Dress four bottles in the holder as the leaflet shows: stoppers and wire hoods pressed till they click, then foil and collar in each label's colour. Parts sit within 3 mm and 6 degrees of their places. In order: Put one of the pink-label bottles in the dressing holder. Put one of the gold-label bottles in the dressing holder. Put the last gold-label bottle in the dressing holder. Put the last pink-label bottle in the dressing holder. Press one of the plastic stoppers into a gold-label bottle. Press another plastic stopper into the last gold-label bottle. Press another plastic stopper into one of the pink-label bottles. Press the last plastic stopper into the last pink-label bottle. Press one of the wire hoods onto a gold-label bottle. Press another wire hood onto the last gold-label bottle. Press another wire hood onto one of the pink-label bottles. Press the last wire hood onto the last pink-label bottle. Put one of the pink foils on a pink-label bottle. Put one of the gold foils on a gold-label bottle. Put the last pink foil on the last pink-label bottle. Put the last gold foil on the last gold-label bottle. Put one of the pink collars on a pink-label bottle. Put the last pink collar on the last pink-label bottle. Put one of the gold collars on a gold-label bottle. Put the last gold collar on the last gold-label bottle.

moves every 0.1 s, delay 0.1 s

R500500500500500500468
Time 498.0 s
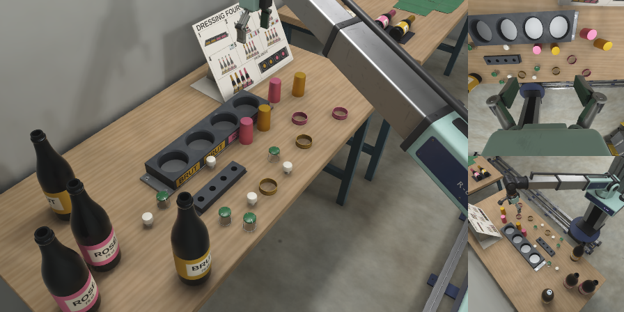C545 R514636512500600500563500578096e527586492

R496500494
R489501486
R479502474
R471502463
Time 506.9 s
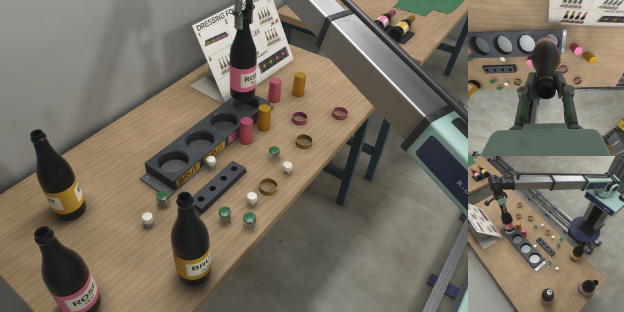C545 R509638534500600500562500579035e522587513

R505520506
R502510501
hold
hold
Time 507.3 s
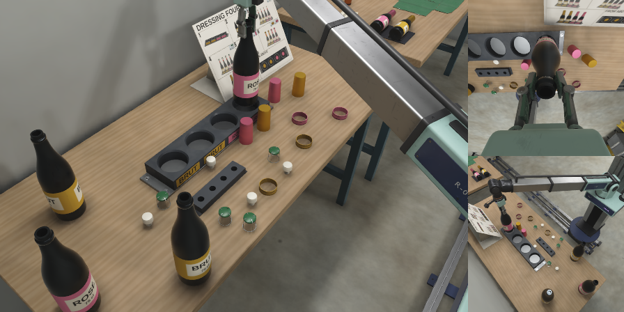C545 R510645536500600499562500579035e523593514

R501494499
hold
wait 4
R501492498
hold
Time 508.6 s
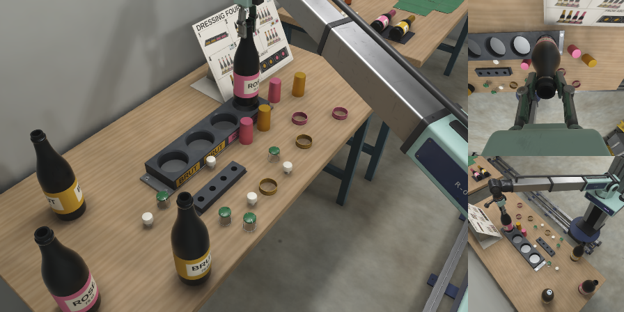C545 R511645535500600500562500579035e523593514

R500521500
R500523500
R500519499
R501515499
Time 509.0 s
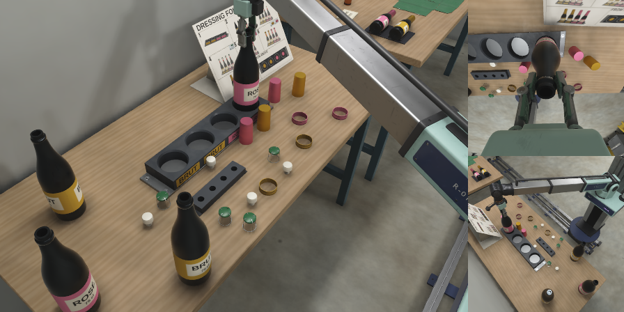C545 R510654536500600500562500579035e523601514

R501507499
hold
hold
hold
R500499499500500500517
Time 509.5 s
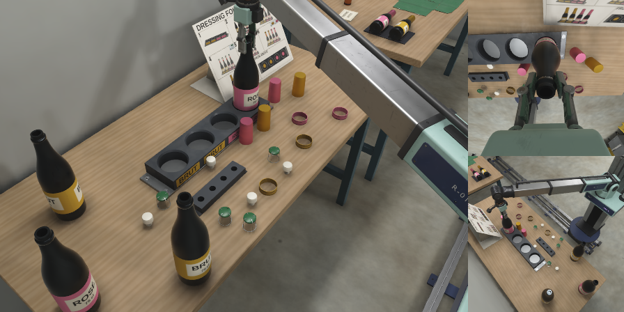C545 R511658536500600500562500579035e523604514

hold
hold
hold
hold
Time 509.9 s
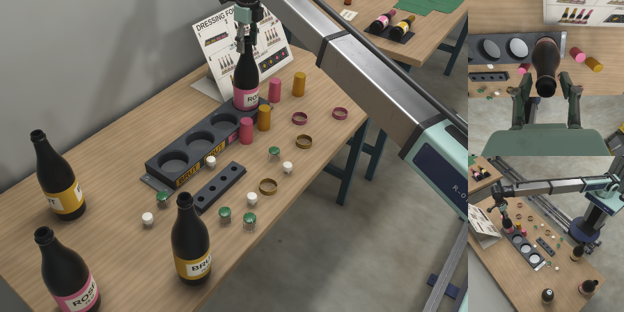C545 R510657535500600500562500579052e523604514

hold
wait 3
R500501500
R500502501
hold
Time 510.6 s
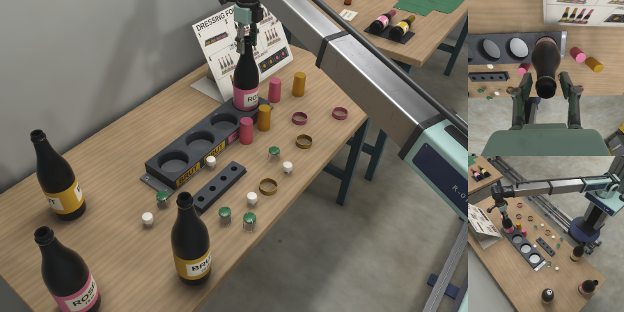C545 R511657535500600500562500579052e523605514

hold
hold
R500488500
R500474499500500500512
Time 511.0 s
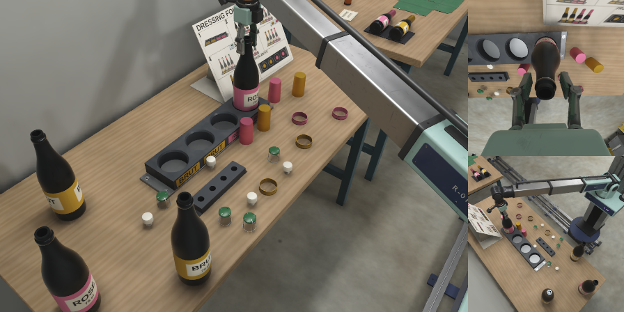C545 R511657536500600500562500579052e523604515

R499458496
R498452491
R495459478
R492470463
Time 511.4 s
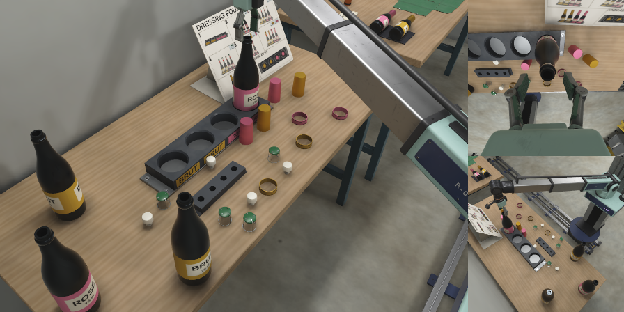C545 R510642533500600500562500579064e522591512

R488485448
R486495438
R485502434
R485503432500501500500
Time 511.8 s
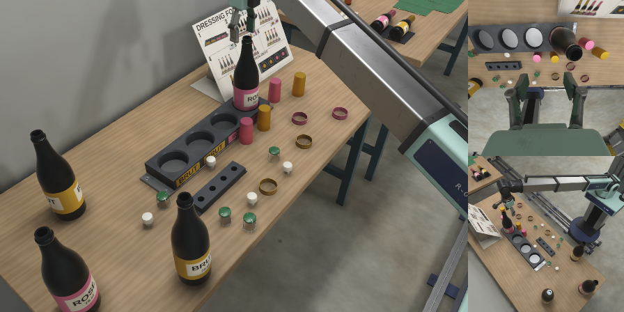C545 R505639513500600500562500579064e519588493

R485503432
R485502432
R484502432
R485502433
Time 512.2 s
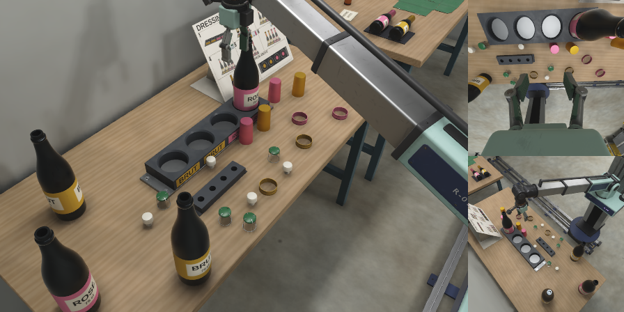C545 R500640489500600500563500578064e515590470

R485503433
R485503432
R485503432
R485503432500501500500
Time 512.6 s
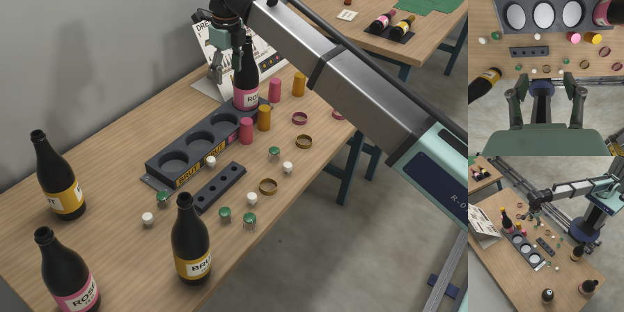C545 R494641465500600500563500578064e511591448

R485503433
R485503432
R485502432
R485502432
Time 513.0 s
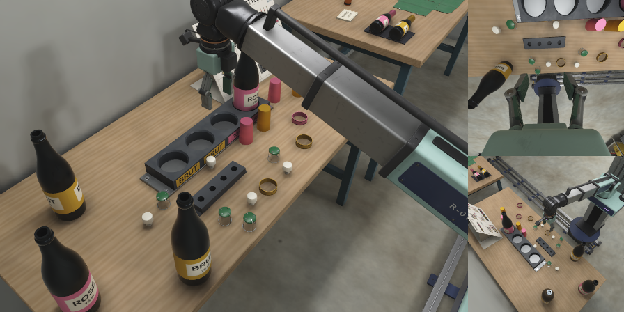C545 R489642441500600501563499577064e508592426

R485503433499501500500
R485503433
R485503433
R485503432
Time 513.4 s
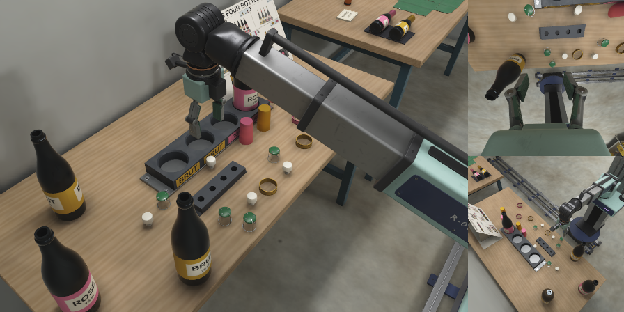C545 R484643418501600500564499577064e504593405

R485503432
R485503433
R485502436
R486502441
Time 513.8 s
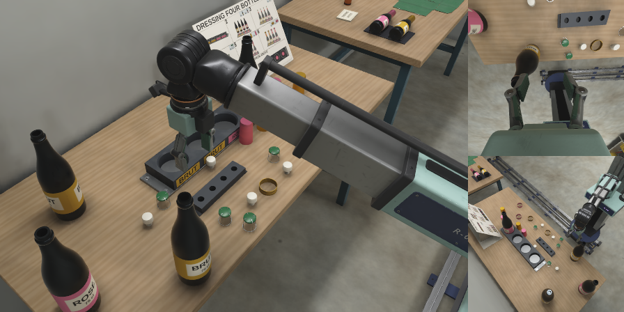C545 R478644394501600500564499577064e500594385

R489502453
R493502466
R496501481
hold
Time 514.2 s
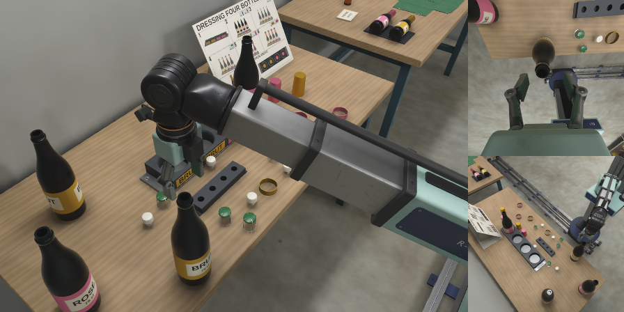C545 R475644381501600500564499577064e498595373

hold
hold
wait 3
R500510500500501501500
R500521500
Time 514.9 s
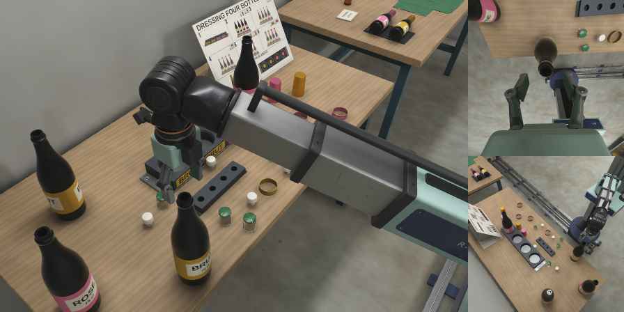C545 R475645380500600500564500577064e498595373

R500532500
R500536500
R500533499
R500526499
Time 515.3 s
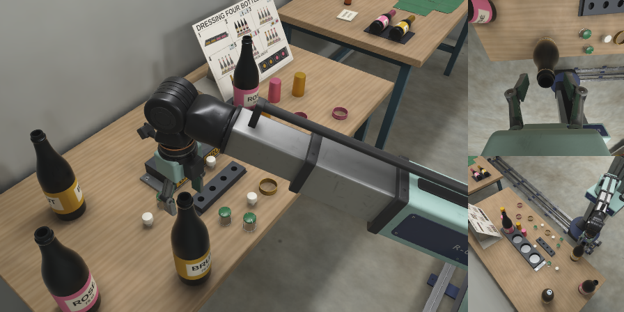C545 R475656380500600500565500576064e498606373

R501515500
hold
R500501500
R500500500500500500460
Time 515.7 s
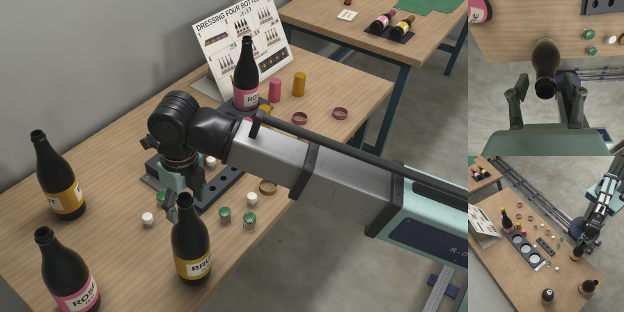C545 R475660380500600500565500576064e499609373

hold
R500500500
hold
hold
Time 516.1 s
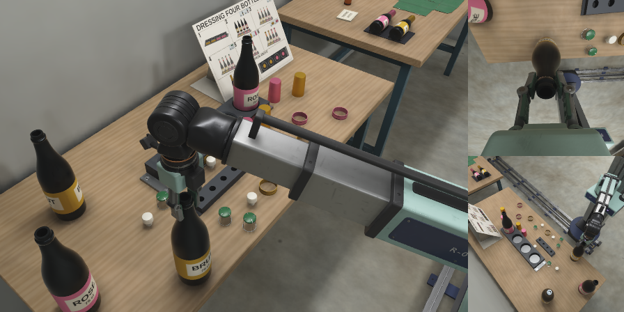C545 R475660380499600500565500576035e499609373

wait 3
R500489501
R500477504
R500463513500499500500
R500455525
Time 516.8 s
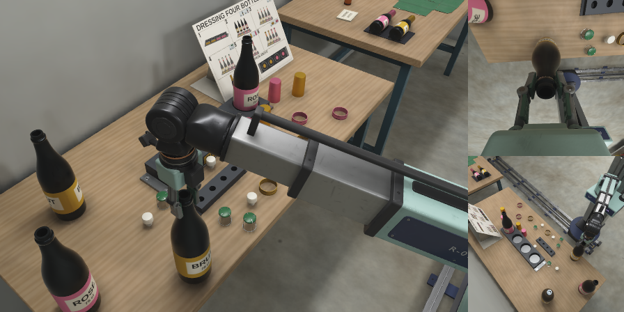C545 R475655381500600500564500576035e498604374

R499458542
R499469556501499500500
R499480564
R499487567501499500500
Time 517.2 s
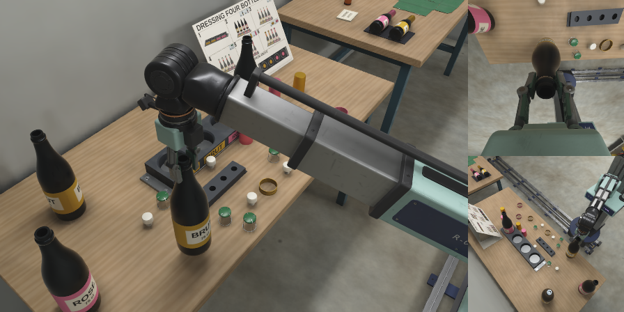C545 R475645399500600500563500577035e497595389

R499489567500499500500
R499490566500499500500
R499490567500499500500
R499490567501499500500
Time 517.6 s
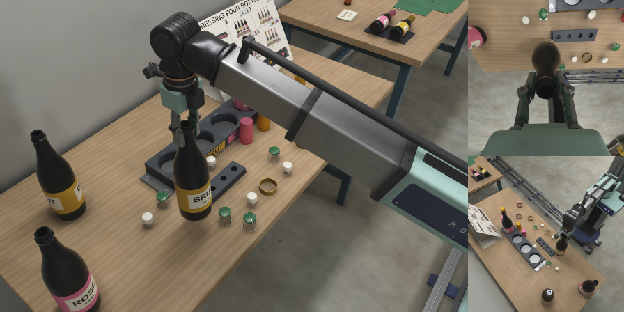C545 R474643422500600499562500578035e495593410

R499489567501498500500
R500489567
R500490566
R500490566500499500500
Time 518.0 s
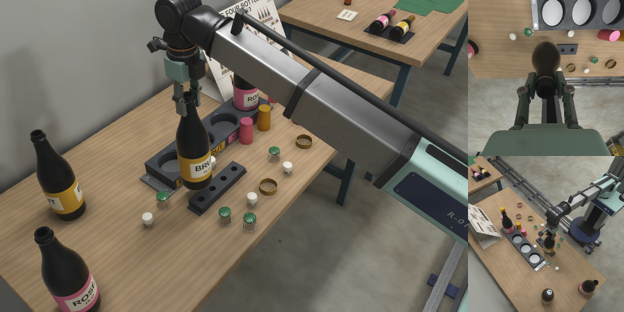C545 R473641446500600500561500579035e493591432

R499490566
R499489567500499500500
R499489567500499500500
R499490565
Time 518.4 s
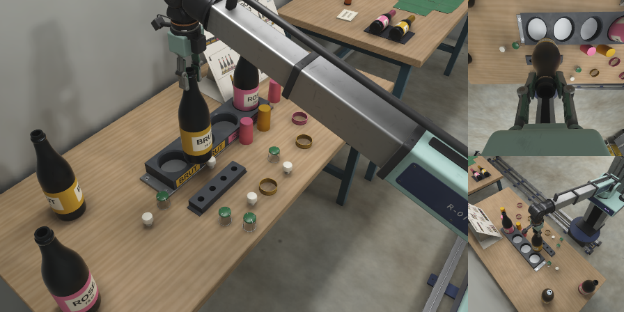C545 R473640470500600499560500580035e491589454

R500494556501499500500
R500500545
R500507528
R500511515
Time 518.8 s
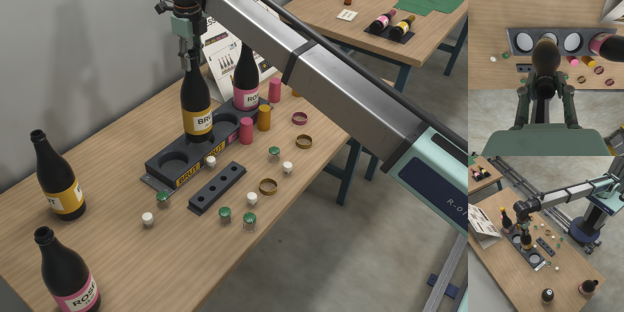C545 R473641487500600500559500581035e490590470

R501508504
hold
hold
hold
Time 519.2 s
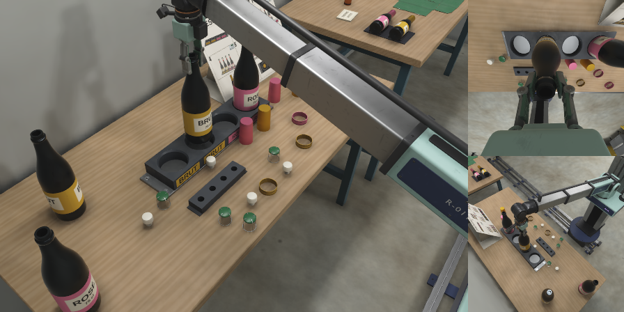C545 R473645488500600500559500581035e490593471

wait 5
R501492499
hold
hold
hold
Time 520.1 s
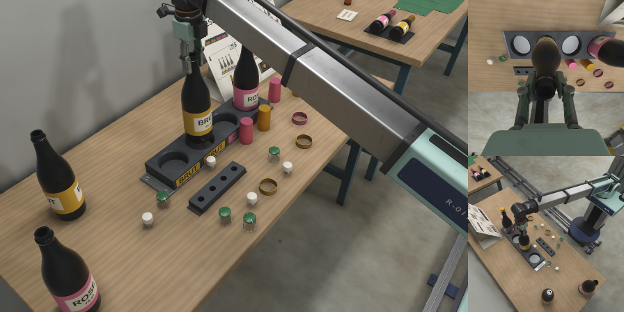C545 R473644488500600500559500581035e490593471

hold
R502503498
R502512498
R502521498
R501523499
